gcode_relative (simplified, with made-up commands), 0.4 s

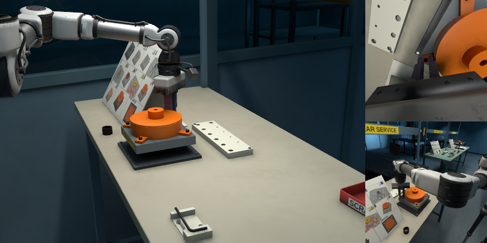R 701 209 85, -1 0 -100, -75 -66 0, 13. Base. Camera 263 -946 490, 36 87 -33, 92 -39 -3

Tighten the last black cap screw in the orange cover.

G91 G1 X0.0 Y0.5 Z-0.6 A0.0 B-0.1 C44.4 S13.3
